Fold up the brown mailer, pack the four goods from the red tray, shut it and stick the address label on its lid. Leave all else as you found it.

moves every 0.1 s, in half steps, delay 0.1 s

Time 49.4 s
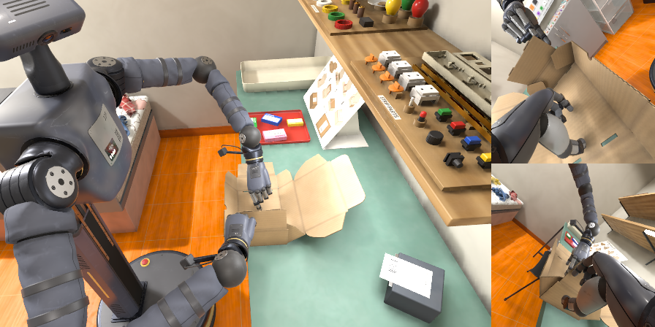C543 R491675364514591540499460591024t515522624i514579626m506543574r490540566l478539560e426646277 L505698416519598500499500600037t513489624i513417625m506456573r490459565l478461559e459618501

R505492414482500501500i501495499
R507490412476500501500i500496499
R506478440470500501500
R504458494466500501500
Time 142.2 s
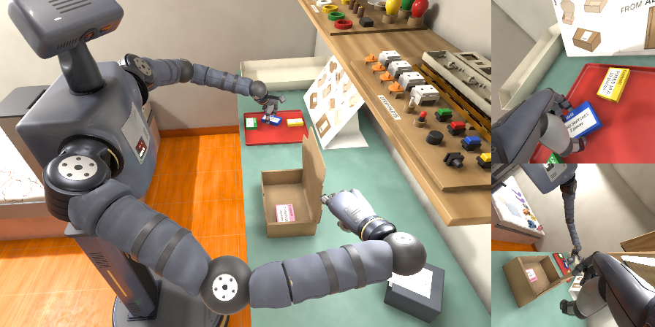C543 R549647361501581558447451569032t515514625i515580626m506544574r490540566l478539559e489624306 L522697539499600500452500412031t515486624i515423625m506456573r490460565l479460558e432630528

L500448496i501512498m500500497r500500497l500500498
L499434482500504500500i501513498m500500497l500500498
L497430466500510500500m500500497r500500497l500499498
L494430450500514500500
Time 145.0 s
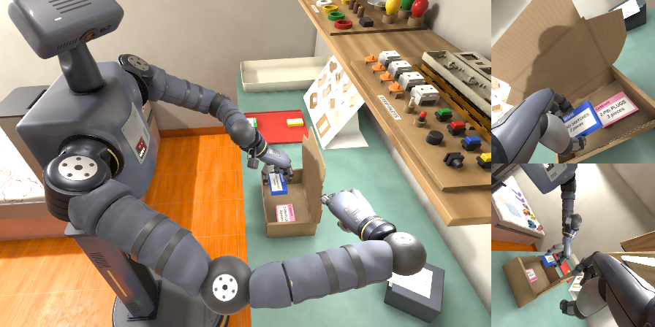C543 R549647361501581558447451569032t515514625i515580626m506544574r490540566l478539559e489624306 L520675415499600501400500491031t515485624i515424626m506455563r490457556l478458551e472647485

L525510417500506498500
L514506449
L503502484
hold
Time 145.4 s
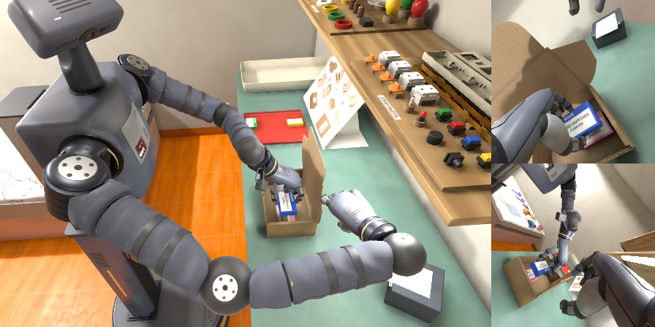C543 R549648361501581558447451569032t515514625i515580626m506544574r490540566l478539559e489624306 L526677396500600501400500495031t515485624i515424626m506455563r490457556l478458551e477647470

hold
hold
L500524500
L500548500
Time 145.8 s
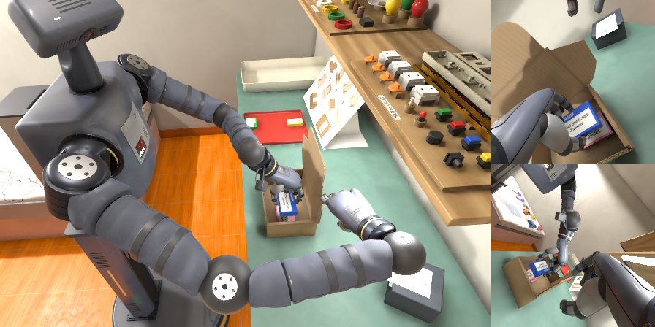C543 R549647361501581558447451569032t515514625i515580626m506544574r490540566l478539559e489624306 L526677396500600501400500495031t515485624i515424626m506455563r490457556l478458551e477647470

L500556500
L500550502
L498540500e492508502
L500528500t500490499i501509499
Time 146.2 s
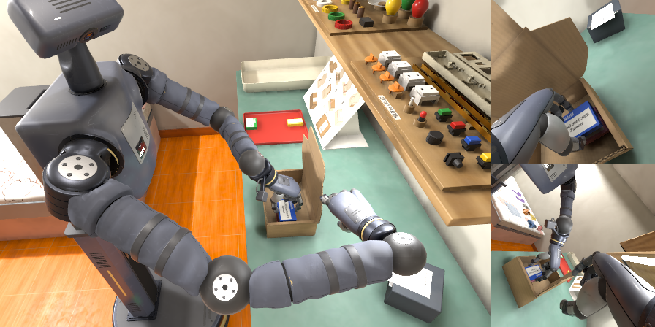C543 R549647361501581558447451569032t515514625i515580626m506544574r490540566l478539559e489624306 L526688396500600501400500495031t515485624i515424626m506455563r490457556l478458551e474651470

Lt500497500i500503500
Lt500501500i500499500
L500500500t500502500i500498500
Lt500503500i500497500
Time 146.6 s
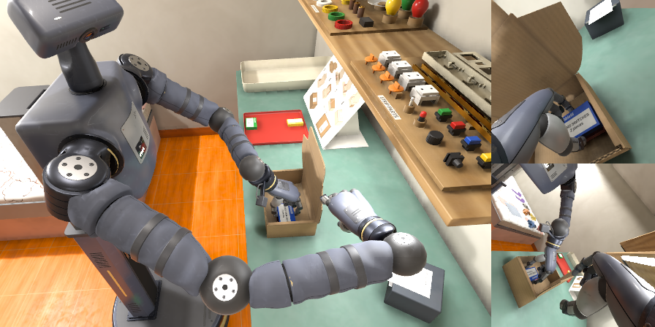C543 R549647361501581558447451569032t515514625i515580626m506544574r490540566l478539559e489623306 L526692396500600501400500495032t514486625i515423626m506455563r490457556l478458551e473652471

Lt500504500i500496500
Lt500505500i500494500m500501505r500500503l501501504
Lt500503500m500502507r500501504l500501503
Lm500502508r500502507l501502506
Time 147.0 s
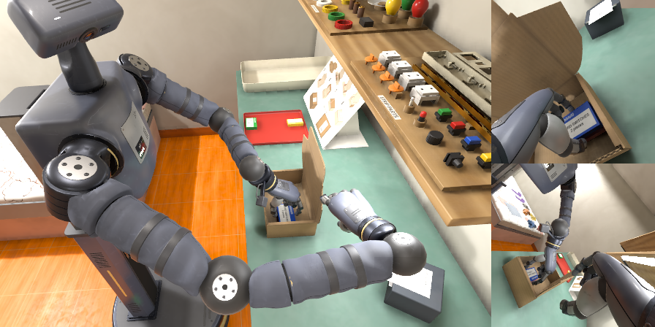C543 R549647361501581558447451569032t515514625i515580626m506544574r490540566l478539559e489623306 L526692396500600501400500495038t514490625i515418626m506456564r490457556l478459552e473652471

Lt501500500m500500506r500501504l500501503
L500492502m500499505r500499504l500500503
L498458502r500500502l500500502
L496428508r500500502
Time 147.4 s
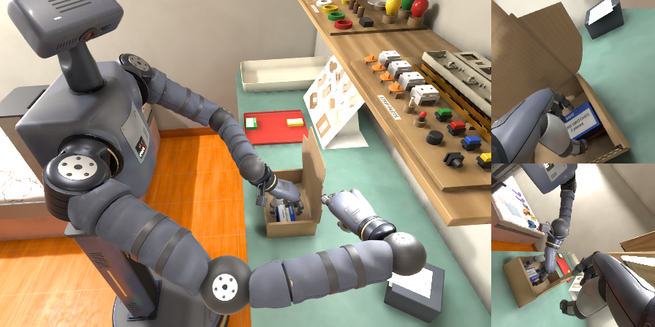C543 R549647361501581558447451569032t515514625i515580626m506544574r490540566l478539559e489623306 L526692396500600501400500495040t515492625i515415626m506457572r490459562l478461557e473652471

L485434537
L473456571r500500501l501500501e490486568
L465472591r500501501e475488589
L462478599e463488593
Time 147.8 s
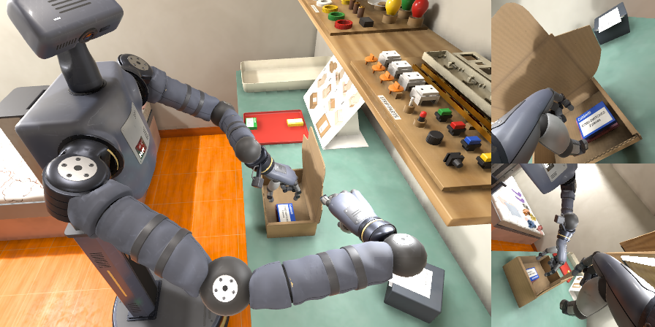C543 R549648361501581559447451569032t515514625i515580626m506544574r490540566l478539559e489624306 L523679404500600501400500495041t515492625i515415626m506456574r490459565l478461559e474648478

L460482602r500501501
L462482599
L465484595500504502500
L471488593500512502500
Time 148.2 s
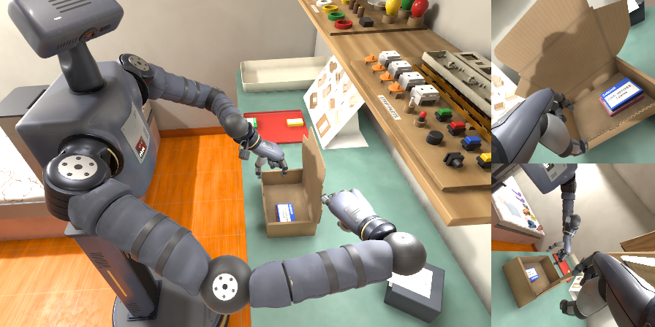C543 R549647361501581558447451569032t515514625i515580626m506544574r490540566l478539559e489624306 L516675423501600500400501495041t515492625i515415626m506456574r490460566l479461559e464645499

L479494587500522502500e431450593
L487498581500532500500
L491498576500536500500
L489500576500536500500t500505500i500494500
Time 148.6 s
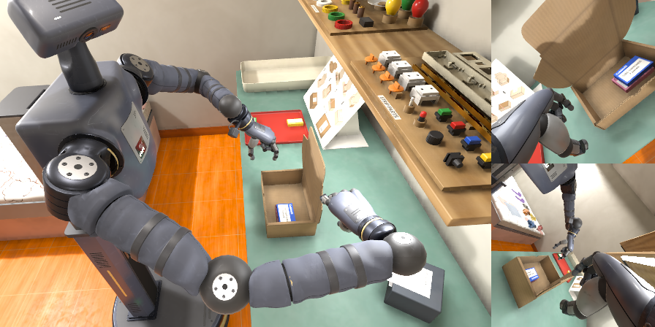C543 R549647361501581558447451569032t515514625i515580626m506544574r490540566l478539559e489623306 L510673445500600500401500511041t515492625i515415626m506456574r490460566l479461559e448635519

L491500578500536500500t500513500i500486500
L491500578500538500500
L491500578500538500500i500493499
L491500576500536500500
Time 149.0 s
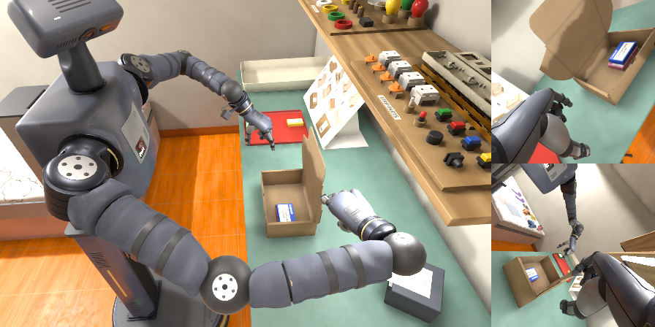C543 R549647361501581558447451569032t515514625i515580626m506544574r490540566l478539559e489623306 L507673462500600501407500538057t515502625i515403626m506456574r490460566l479461559e431621532

L491500576500536500500
L491500578500538500500
L491500578500538500500
L491500576500536502500
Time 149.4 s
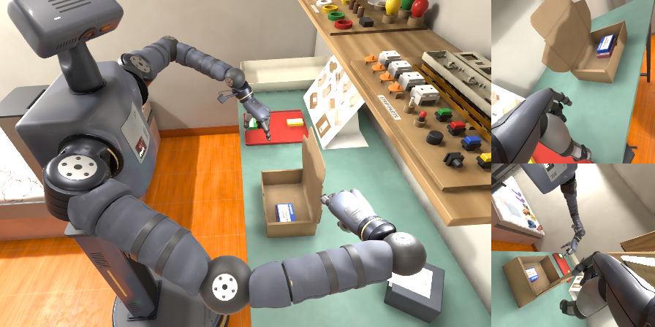C543 R549647361501581558447451569032t515514625i515580626m506544574r490540566l478539559e489623306 L505673479500600501421500562060t515505625i515402625m506456574r490460566l479461559e420610536

L489500576500538502500
L489500576500538500500
L491500576500538500500
L491502574500538500500
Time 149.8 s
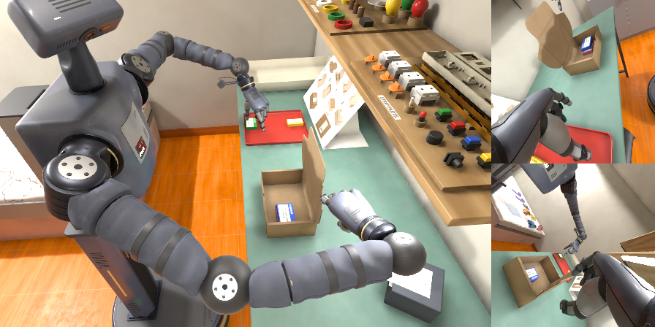C543 R549647361501581558447451569032t515514625i515580626m506544574r490540566l478539559e489623306 L503672496500600501441499581060t515505625i515402625m506456574r490460566l479461559e417606537

L491506572498538500500
L491512572500538500500
L491526576500538500500
L491538582502538500500
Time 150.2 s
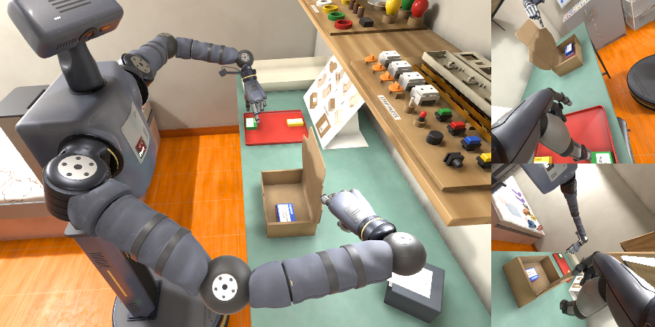C543 R549647361501581558447451569032t515514625i515580626m506544574r490540566l478539559e489623306 L501674513501600500466500594060t515505625i515402625m506456574r490460566l479461559e419609536

L491550580502536500500
L493550574502534500500e549534484
L496532544502522500500
L499510514
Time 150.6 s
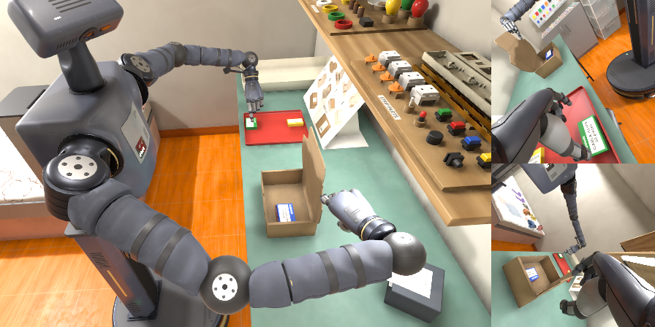C543 R549647361501581558447451569032t515514625i515580626m506544574r490540566l478539559e489623306 L499683530501600499492501600060t515505625i515402625m506456574r490460566l479461559e428617534

hold
hold
L500500500
hold
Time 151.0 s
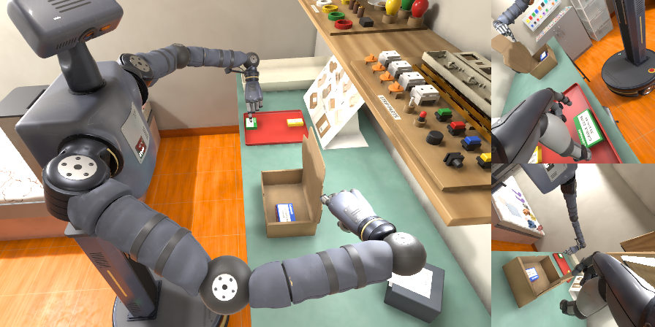C543 R549647361501581558447451569032t515514625i515580626m506544574r490540566l478539559e489623306 L498685532501600500496500600060t515505625i515402625m506456574r490460566l479461559e430617533

L500510500
L496528498
L494538498
L496538498
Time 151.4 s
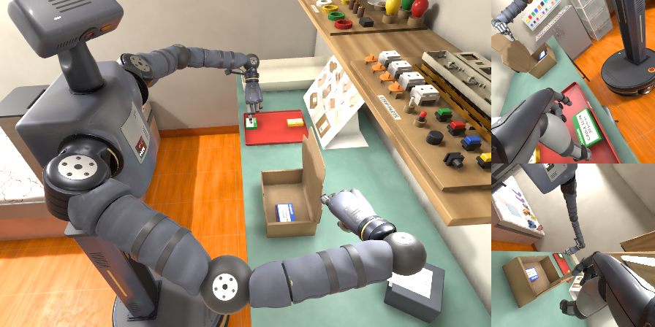C543 R549647361501581558447451569032t515514625i515580626m506544574r490540566l478539559e489623306 L498688532501600500496500600060t515505625i515402625m506456574r490460566l479461559e430618533

L500536500
L500536500
L500526500
hold
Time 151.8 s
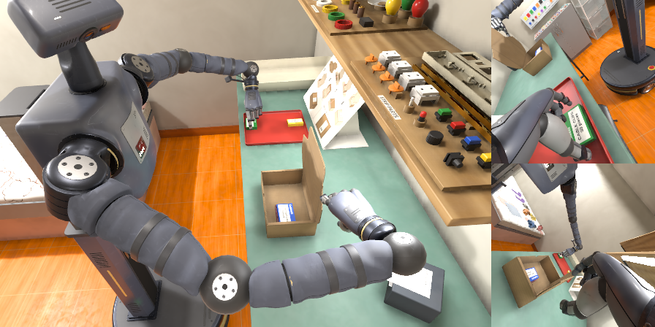C543 R549647361501581558447451569032t515514625i515580626m506544574r490540566l478539559e489623306 L498696532501600500496500600060t515505625i515402625m506456574r490460566l479461559e431622531

hold
Lt500496500i500505500
Li500506500
L500500500t499496500i500506500
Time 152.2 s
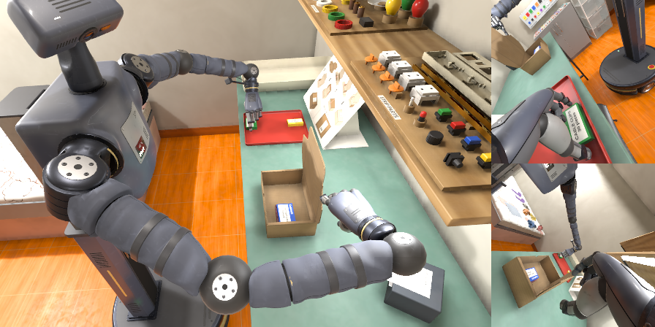C543 R549647361501581558447451569032t515514625i515580626m506544574r490540566l478539559e489623306 L498697532501600500496500600057t515503625i515405625m506456574r490460566l479461559e432623531

Lt499496500i500506500
Lt500496500i500506500
Lt500496500i500506500
Lt501500500i500502500
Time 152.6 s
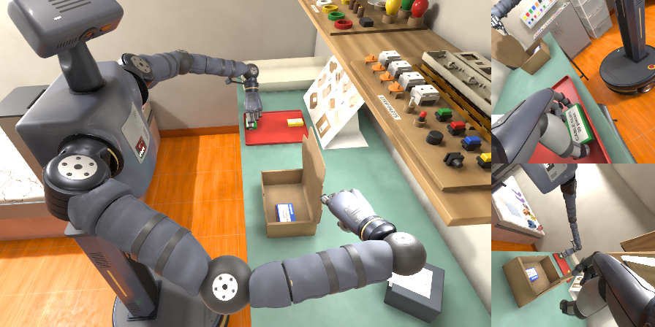C543 R549647361501581558447451569032t515514625i515580626m506544574r490540566l478539559e489623306 L498697532501600500496500600050t515499625i515411625m506456574r490460566l479461559e432623531

Lt500495501i501506501m500500499r500500499
Lt500490501i501510501m500500497r500500497l500500497
Lt500487500i501512500
L500496500t500488500m500500497r500500497l501500497
L500474498m500500497r500500497l501499498
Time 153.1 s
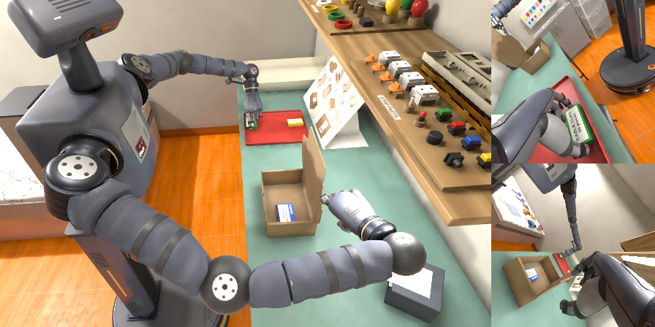C543 R549647361501581558447451569032t515514625i515580626m506544574r490540566l478539559e489623306 L498697532501600500496500600048t515498625i515413626m506456572r490460563l478460557e432623531

L500446496m500500497l501499498
L501430480500492500500m500500497r500500497l500500498
L505426462500484500500m500500497r500499497l500500498
L506428446498478500500
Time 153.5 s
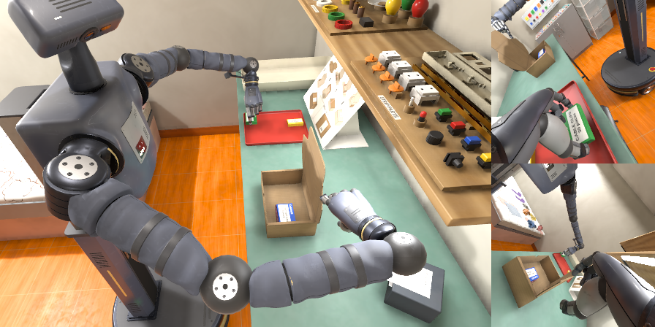C543 R549647361501581558447451569032t515514625i515580626m506544574r490540566l478539559e489623306 L498688530501600501493500600048t515498625i515413625m506456568r490460560l479460554e428618533

L508434434498474500500m500500497r500499498l500499498
L509452428500468500500
L509472426500464500500m500500497r500499498l500499498
L509488422498464500500
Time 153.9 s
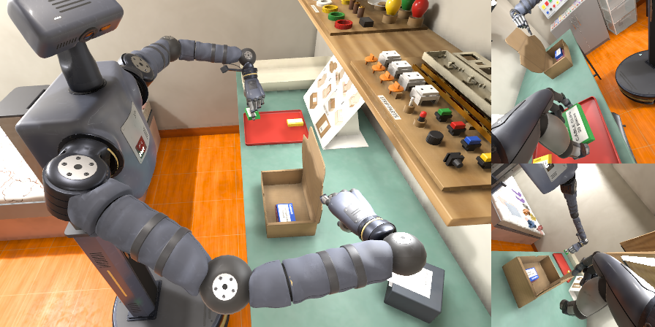C543 R549647361501581558447451569032t515514625i515580626m506544574r490540566l478539559e489623306 L500674516501600501474499597048t515498625i515413625m506456565r490459558l478459552e420610536

L509494418498464500500
L511498416498462500500m500499499r500499499
L511500414498462500500
L511500412500462500500
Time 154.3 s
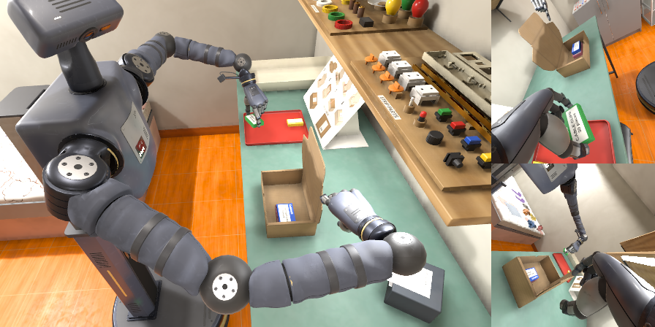C543 R549647361501581558447451569032t515514625i515580626m506544574r490540566l478539559e489623306 L502672498500600501448499586048t515498625i515413625m506456563r490458556l478459551e417607537

L511498412500462500500
L511500414500462500500e528516495
L511500416500462500500
L511498414500462498500
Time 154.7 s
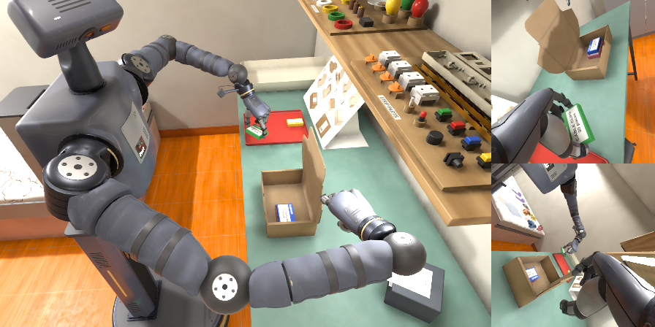C543 R549647361501581558447451569032t515514625i515580626m506544574r490540566l478539559e489624306 L505673479500600501427499568048t515498625i515413625m506455562r490458556l478459551e421610536

L511500414498460500500
L513500415498460500500
L513498415500462498500
L513498413500462498500
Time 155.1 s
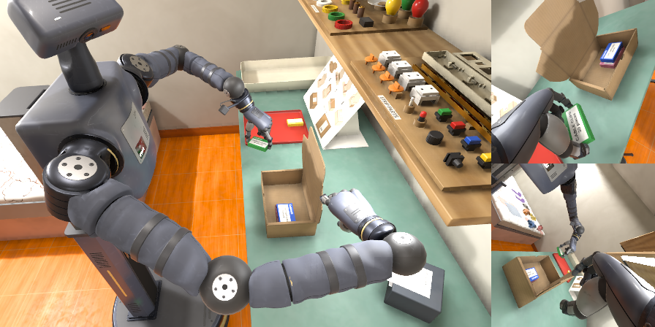C543 R549647361501581558447451569032t515514625i515580626m506544574r490540566l478539559e489624306 L507673463499600500412499548048t515498625i515413625m506455562r490458556l478459551e432621532

L513500415500460500500
L517502419500462500500
L523504421502464500500
L535510421502470500500
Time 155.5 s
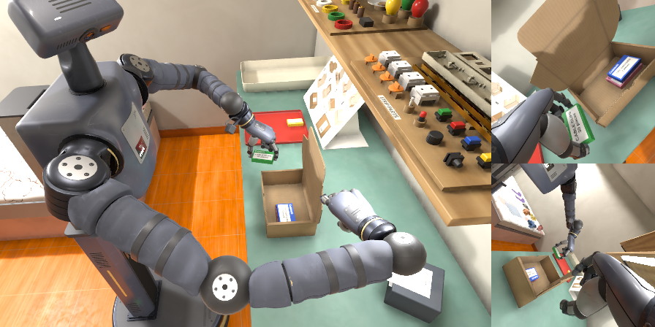C543 R549647361501581558447451569032t515514625i515580626m506544574r490540566l478539559e489624306 L510673442500600500401500517048t515498625i515413625m506455562r490458556l478459551e450636518

L547514418500480500500
L555520420500484500500e563524410
L556520430500484500500e555514416
L535512459
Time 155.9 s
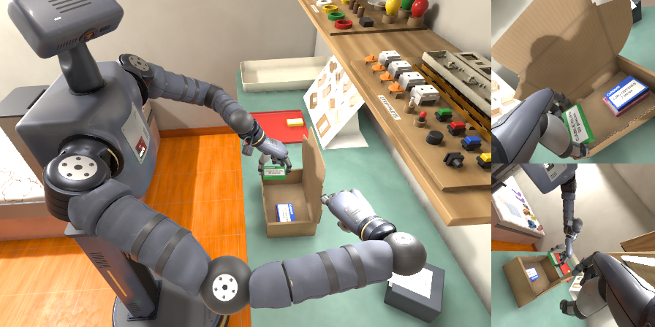C543 R549647361501581558447451569032t515514625i515580626m506544574r490540566l478539559e489624306 L520676424500600500400500499048t515498625i515413625m506455562r490458556l478459551e466644498

L511502486
L500500500500500498500
L498500504
L498500502
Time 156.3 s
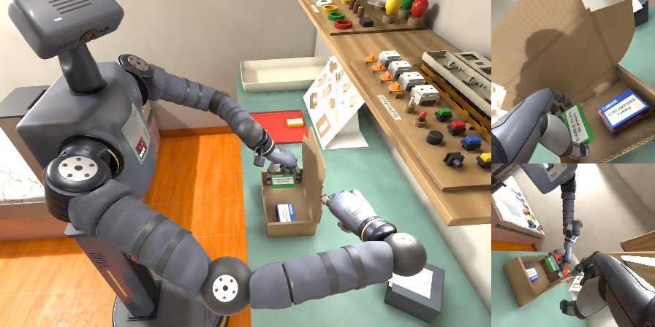C543 R549647361501581558447451569032t515514625i515580626m506544574r490540566l478539559e489624306 L525677419500600501400500495048t515498625i515413625m506455562r490458556l478459551e470645491

L500504500
L500530500
L500558502
L498570502
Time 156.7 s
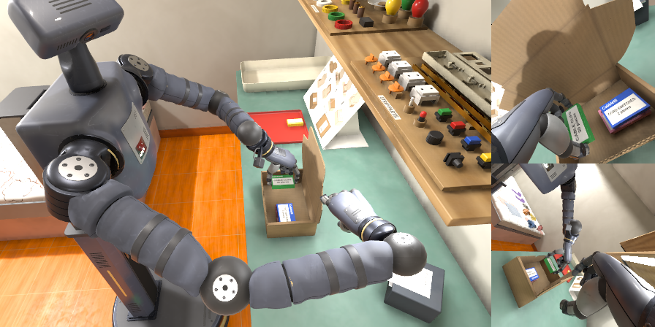C543 R549647361501581558447451569032t515514625i515580626m506544574r490540566l478539559e489624306 L525678419500600501400500495048t515498625i515413625m506455562r490458556l478459551e469647491

L498568500
L500556500
L500540500t501491501i500508500
L500522500t500497500i500503500
